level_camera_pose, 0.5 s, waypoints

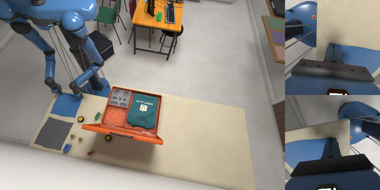R -796 1363 652, -1 100 -3, 18 3 98, 5. L -573 1363 615, -1 100 -4, -18 -4 -98, 5. Base. Camera 1377, 5 90 43, 100 -5 0
R301841413499600497518503598005 L357841404499600496482496402005 B500500500

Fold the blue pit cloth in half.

R301839413499600497518503598000 L357839403499600497482497402000
